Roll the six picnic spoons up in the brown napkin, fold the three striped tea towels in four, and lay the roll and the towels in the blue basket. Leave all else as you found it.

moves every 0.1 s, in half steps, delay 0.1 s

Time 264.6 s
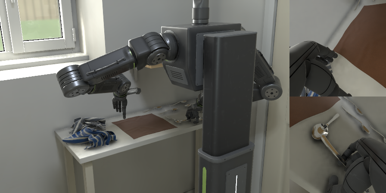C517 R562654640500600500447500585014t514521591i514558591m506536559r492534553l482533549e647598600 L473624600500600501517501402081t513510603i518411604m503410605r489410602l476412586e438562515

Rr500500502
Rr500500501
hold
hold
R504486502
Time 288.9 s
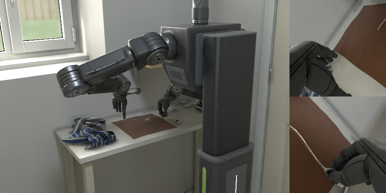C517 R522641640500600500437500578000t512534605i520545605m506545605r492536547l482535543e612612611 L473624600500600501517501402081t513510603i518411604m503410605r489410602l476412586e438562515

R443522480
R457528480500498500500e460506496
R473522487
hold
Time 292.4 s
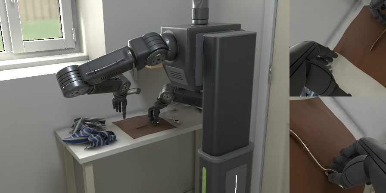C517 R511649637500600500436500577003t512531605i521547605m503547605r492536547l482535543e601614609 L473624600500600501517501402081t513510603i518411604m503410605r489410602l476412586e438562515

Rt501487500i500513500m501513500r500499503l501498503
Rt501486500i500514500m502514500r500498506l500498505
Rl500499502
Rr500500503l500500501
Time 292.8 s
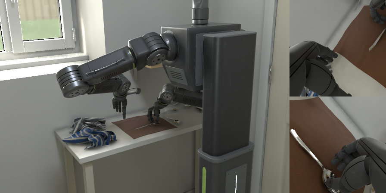C517 R511649637500600500436500577027t512520605i521559605m504559605r492535550l482533546e601614609 L473624600500600501517501402081t513510603i518411604m503410605r489410602l476412586e438562515

Ri499501500r500500502l500500501
Rr500500502
hold
Rl501500501
Rr500500501l501500501
Rl500500501
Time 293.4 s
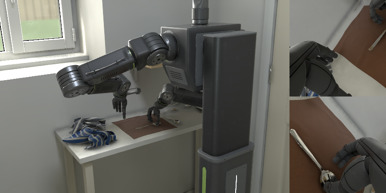C517 R511649637500600500436500577036t513515605i520563605m505564605r492534555l482533549e601614609 L473624600500600501517501402081t513510603i518411604m503410605r489410602l476412586e438562515

Rl500500501
Rl500500501
hold
R501492499t500499500i500501500m500501500
R501478499
R503468500t500498500i500502500m500502500
R506462500t500499500
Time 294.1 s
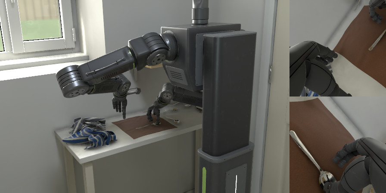C517 R511647637500600500436500577038t512514605i520564605m505565605r492534556l482533550e601614609 L473624600500600501517501402081t513510603i518411604m503410605r489410602l476412586e438562515

R511468500500494500500t500499500
R517476500500482500500
R524486502500472500500i500501500
R530492505500464500500
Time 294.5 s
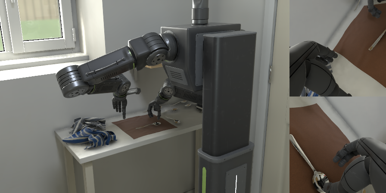C517 R513642637500600500431500573040t512513605i520565605m505566605r492534556l482533550e602613610 L473624600500600501517501402081t513510603i518411604m503410605r489410602l476412586e438562515

R532496505500460500500
R535498505500458500500
R537500504500458500500t500499500m500501500
R537500504500458500500
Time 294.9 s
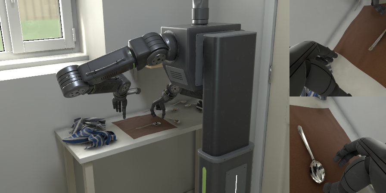C517 R518641638500600500416500555040t512513605i520566605m505566605r492534556l482533550e610610617 L473624600500600501517501402081t513510603i518411604m503410605r489410602l476412586e438562515

R537502504500458500500
R537502504499460501500
R537500504499460501500i500501500
R535500502500460500500
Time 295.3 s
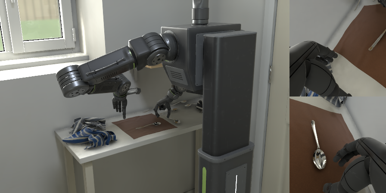C517 R524642638500600500405500532042t512512605i520566605m505567605r492534556l482533550e619605624 L473624600500600501517501402081t513510603i518411604m503410605r489410602l476412586e438562515

R535500502500458500500t500499500
R534500504500458500500
R535500505499458501500m500501500
R535500505500458500500
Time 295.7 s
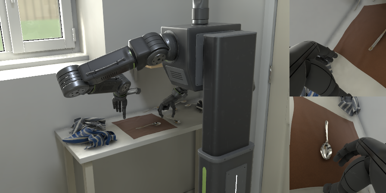C517 R529642639500600501400500508043t512512605i520567605m505567605r492534556l482533550e626598630 L473624600500600501517501402081t513510603i518411604m503410605r489410602l476412586e438562515

R537500504500460500500i500501500
R535500502500460500500
R535500502499458499500t500499500
R534500504499458499500
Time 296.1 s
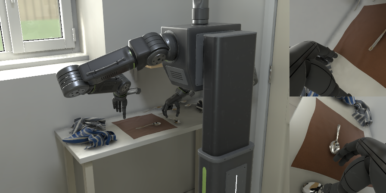C517 R536642640500600501401500483043t512512605i520568605m505568605r492534556l482533550e631591636 L473624600500600501517501402081t513510603i518411604m503410605r489410602l476412586e438562515

R534502504500458500500
R534502504499458501500
R528500501499466501500
R518498502500480500500
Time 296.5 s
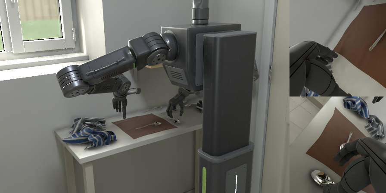C517 R541643641500600500409500459044t512511605i520568605m505568605r492534556l482533550e633586640 L473624600500600501517501402081t513510603i518411604m503410605r489410602l476412586e438562515

hold
hold
R501500499
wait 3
R500500497
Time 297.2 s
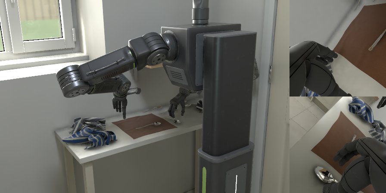C517 R543643641500600500411500454044t512511605i520568605m505568605r492534556l482533550e634585641 L473624600500600501517501402081t513510603i518411604m503410605r489410602l476412586e438562515

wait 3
R501500499
R501504499
R501510499
R500514497
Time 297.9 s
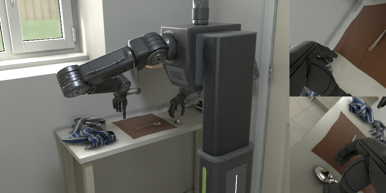C517 R543643641500600500411500454044t512511605i520568605m505568605r492534556l482533550e633585641 L473624600500600501517501402081t513510603i518411604m503410605r489410602l476412586e438562515

R500514497500498500500
R500514497
R501512499
R503514497
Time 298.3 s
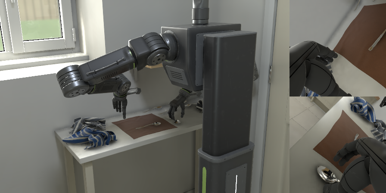C517 R542645641500600500412500453044t512511605i520568605m505568605r492534556l482533550e633586640 L473624600500600501517501402081t513510603i518411604m503410605r489410602l476412586e438562515

R501512499
R500514497
R500512497
R500514497
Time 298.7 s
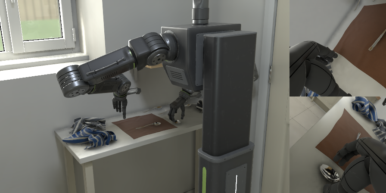C517 R542648641500600500412500453044t512511605i520568605m505568605r492534556l482533550e632587640 L473624600500600501517501402081t513510603i518411604m503410605r489410602l476412586e438562515

R501514499
R501514499
hold
hold
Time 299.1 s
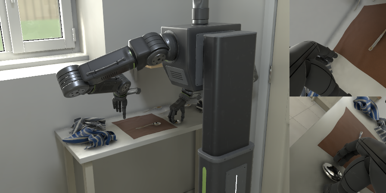C517 R542650640500600500412500453044t512511605i520568605m505568605r492534556l482533550e632588639 L473624600500600501517501402081t513510603i518411604m503410605r489410602l476412586e438562515

hold
R501500499t500502500i500498500m500498500
Rt500505500i500495500m500495500
hold
Rt500505500i500495500m500495500
